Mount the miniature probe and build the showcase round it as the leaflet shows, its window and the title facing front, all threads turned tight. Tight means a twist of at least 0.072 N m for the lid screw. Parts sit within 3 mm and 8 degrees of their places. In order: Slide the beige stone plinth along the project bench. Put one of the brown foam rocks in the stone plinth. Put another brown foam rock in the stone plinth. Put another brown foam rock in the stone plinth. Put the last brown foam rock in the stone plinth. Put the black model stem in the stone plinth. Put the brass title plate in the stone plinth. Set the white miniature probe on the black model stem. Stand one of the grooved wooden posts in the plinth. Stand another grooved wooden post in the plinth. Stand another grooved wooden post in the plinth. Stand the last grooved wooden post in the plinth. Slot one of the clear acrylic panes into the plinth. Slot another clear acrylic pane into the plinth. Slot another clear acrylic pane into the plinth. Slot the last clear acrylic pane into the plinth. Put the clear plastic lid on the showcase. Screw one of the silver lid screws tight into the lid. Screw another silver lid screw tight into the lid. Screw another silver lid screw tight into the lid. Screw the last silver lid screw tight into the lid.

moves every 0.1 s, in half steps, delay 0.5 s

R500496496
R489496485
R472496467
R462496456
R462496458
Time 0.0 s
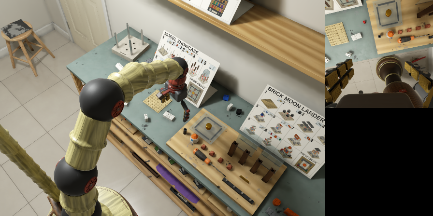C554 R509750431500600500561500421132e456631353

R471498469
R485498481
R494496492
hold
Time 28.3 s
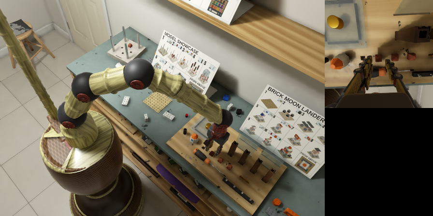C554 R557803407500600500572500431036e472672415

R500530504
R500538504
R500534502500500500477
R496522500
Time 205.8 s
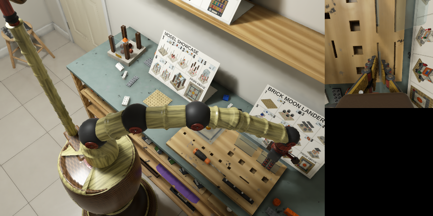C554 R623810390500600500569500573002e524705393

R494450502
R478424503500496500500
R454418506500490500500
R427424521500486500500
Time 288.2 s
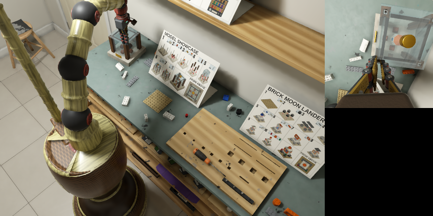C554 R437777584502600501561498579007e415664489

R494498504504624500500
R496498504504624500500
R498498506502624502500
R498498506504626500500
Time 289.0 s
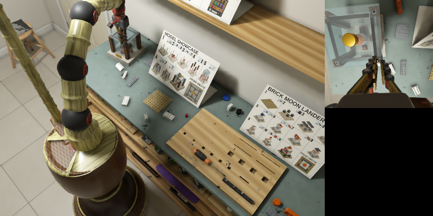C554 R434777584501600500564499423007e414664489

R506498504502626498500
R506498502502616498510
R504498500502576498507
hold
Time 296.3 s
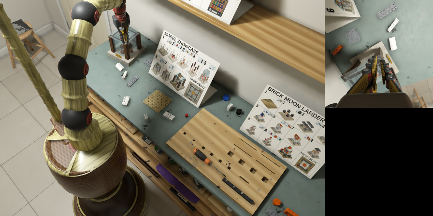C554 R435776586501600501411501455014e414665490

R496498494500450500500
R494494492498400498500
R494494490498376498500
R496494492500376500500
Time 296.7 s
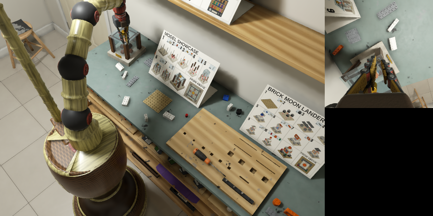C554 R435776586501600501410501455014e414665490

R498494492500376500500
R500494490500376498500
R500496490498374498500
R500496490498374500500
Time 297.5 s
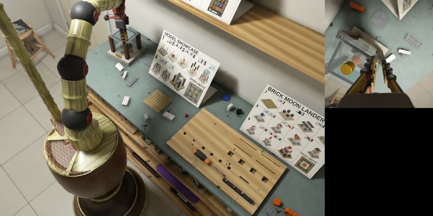C554 R434776585501600501524501403015e414664489

R506496496498376498500
R506496498498376500500
R506496500500376500500
R506496500500374498500
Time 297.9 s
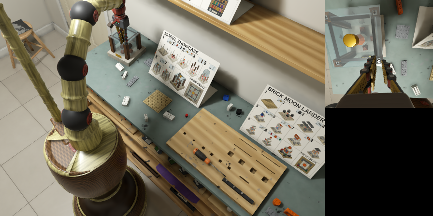C554 R435776583501600501591500458015e414663488

R504496502500374498500
R502496502498376498500
R502496504498376498500
R500498504500376500500
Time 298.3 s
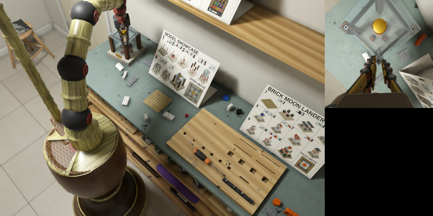C554 R436776583501600500589499545015e415664488

R498498504500376500500
R498498502500376498485
R496498502500374498500
R494500502498384500500
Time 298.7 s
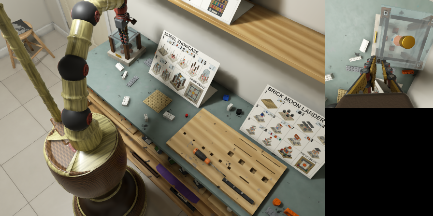C554 R437776585501600500520499598015e415664489

R496500500498426500500
R498500498500470500500
hold
hold
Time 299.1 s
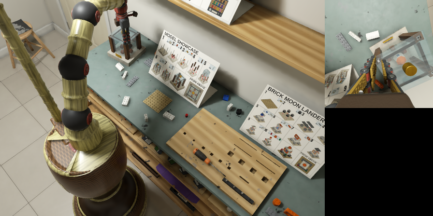C554 R437776586501600501436500577015e415665490

hold
hold
hold
R500498494500552500500
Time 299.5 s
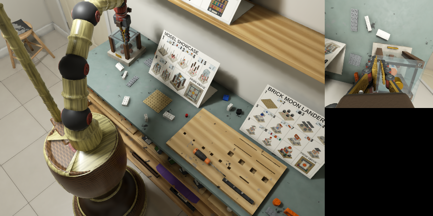C554 R436777587501600501409501541008e415665491

R502498492502602500500
R502498490502624502500
R502498490502626502500
R500498490502628502500
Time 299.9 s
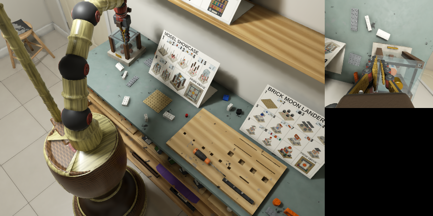C554 R436777587501600501409501541007e415665491

R498498490500628500500
R496498490500626500500
R494500492502626502500
R494500492502626502500
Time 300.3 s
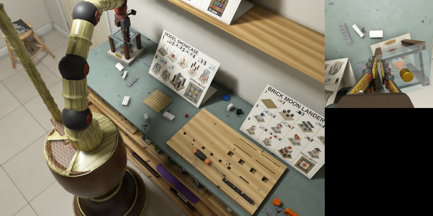C554 R437777586501600501454500589007e415665490

R492500494502628502500
R492500496502626502500
R492500498502626502500
R492500500502626502500
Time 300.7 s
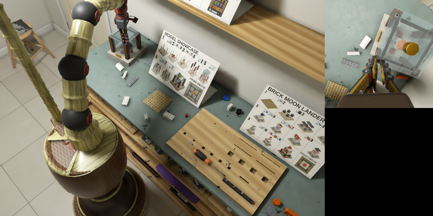C554 R437777584502600500541499591007e415664489

R492500502502628502500
R494500502502628502500
R494500504504626500500
R496500504504626500500
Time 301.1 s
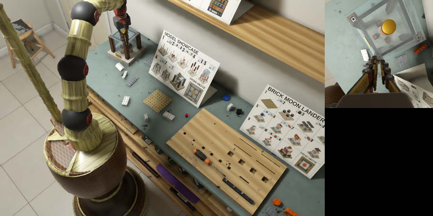C554 R436777583501600501597498525007e414664488

R498500506504626500500
R500500506502628500500
R500500506502628500500
R502500504504626500500
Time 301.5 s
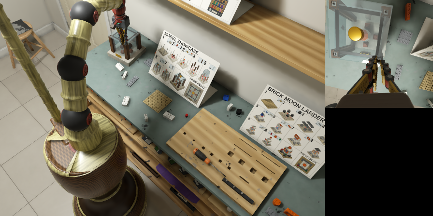C554 R434777583501600500579499439007e414664489

R504500504504626500500
R506500502502626500500
R506500500502620498510
R504500498502578498508
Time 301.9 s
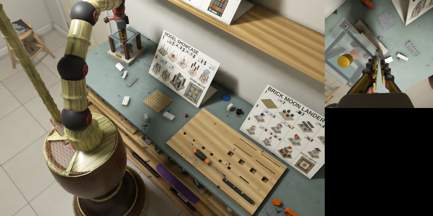C554 R433777585501600500502500400007e414665490

hold
hold
R500500496
R498500496500502500500
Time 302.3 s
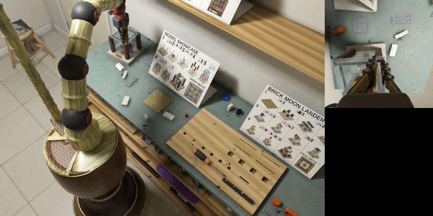C554 R434777586500600500424500436007e414665491

hold
hold
R496498494500450500500
R494494492500400498500
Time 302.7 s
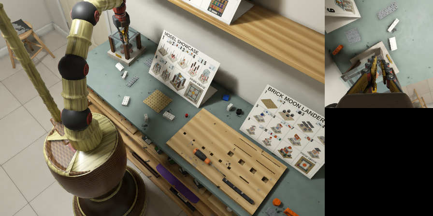C554 R435776587501600501411501455015e414665490

R494494490500376498500
R496494490498376498500
R498494490498376500500
R498496490498376500500
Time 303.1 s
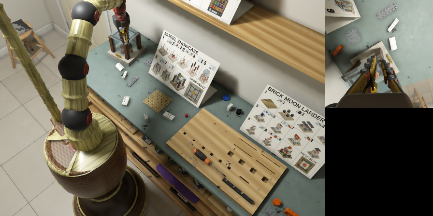C554 R435776587501600501412501453015e414665490

R500496490500376500500
R502496490500374498500
R504494492498374498500
R504496492498376498500
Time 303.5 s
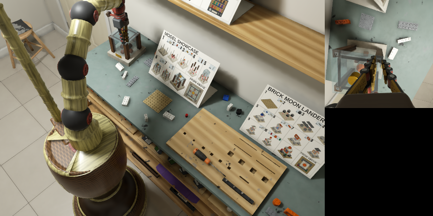C554 R434776585501600501479501402015e414664489

R506498494498376500500
R506498494498376500500
R506496496498376498500
R506496498500376498500
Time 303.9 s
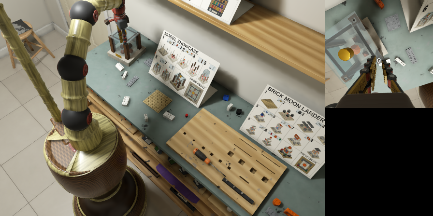C554 R434776584501600501564500423015e414663488

R506496500500376500500
R506496500498376500500
R504496502498374498500
R502496504500374498500
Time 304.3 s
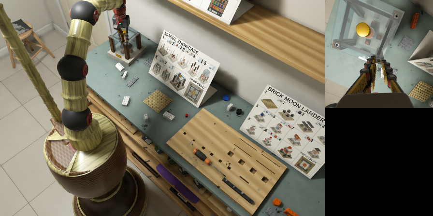C554 R435776583501600501600499502015e414663488

R500494504500376498500
R500494502500376500500
R500496502500376500500
R498500504500376498484
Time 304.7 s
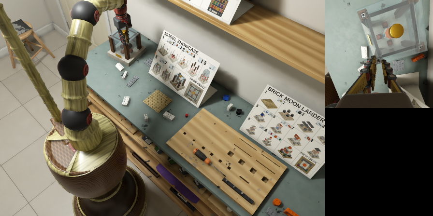C554 R437776584501600500561499579015e415664489

R496502504498376498500
R494502502498384498500
R496502498500424500500
R498500496
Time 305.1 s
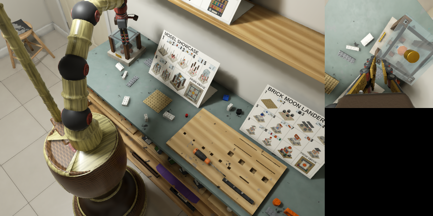C554 R437776585501600501476500597015e415664490

hold
hold
hold
hold
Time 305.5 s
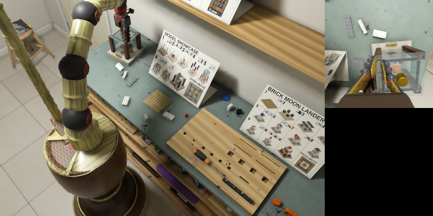C554 R436777586502600500412501547008e415665491

R502500494500550500500
R502500492502600500500
R502500490502624502500
R502500490502626502500
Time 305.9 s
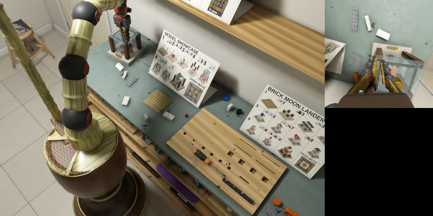C554 R436777586501600501409501541007e415665491

R500500490500628502500
R498500490500628500500
R496500490502628500500
R496500492502626502500
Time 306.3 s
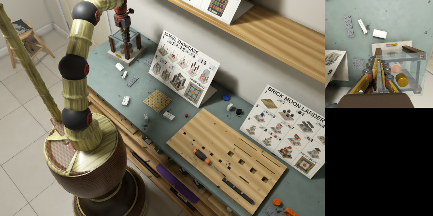C554 R437777586502600501435500576007e415665490

R494500492502628502500
R494500494502628502500
R492500496502628502500
R492500496502626502500
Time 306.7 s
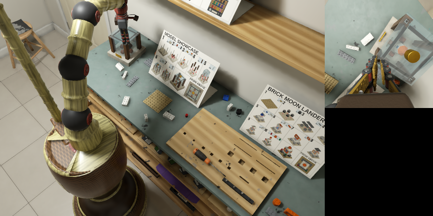C554 R437777584502600501519499598007e415664489

R492500498502626502500
R492500500502628502500
R494500502502628502500
R494500502502626502500
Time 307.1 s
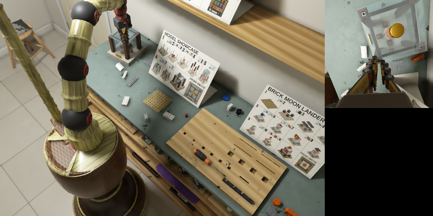C554 R436777583501600501589498546007e415663489

R496500504504626500500
R498500504504628500500
R498500504504628500500
R500500504502628500500
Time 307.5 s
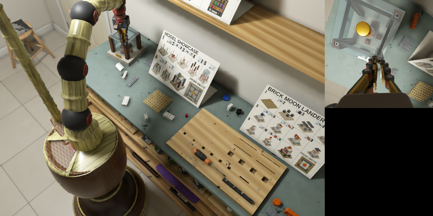C554 R435777583501600500591499459007e414664489

R502500504502628500500
R504500504502628500500
R506500502502626500500
R506500500502626500500
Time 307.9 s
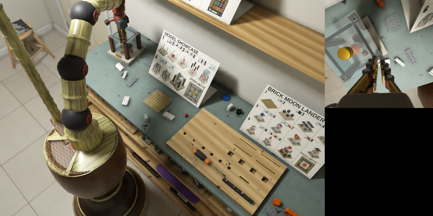C554 R434777584501600500525500403007e414664489

R506500500502626500500
R506500498502618500510
R504500496502578498507
hold
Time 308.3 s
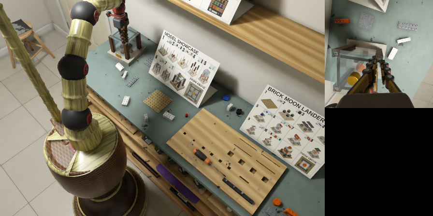C554 R434777586501600500440500420007e414665491

hold
R500500496500502500500
hold
hold
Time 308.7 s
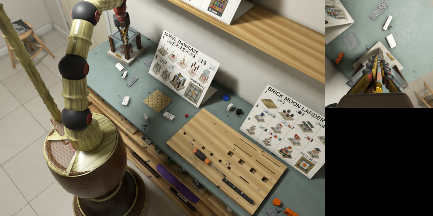C554 R435777587500600501400501491007e415665491

R498502496
hold
hold
R496498496500452500500
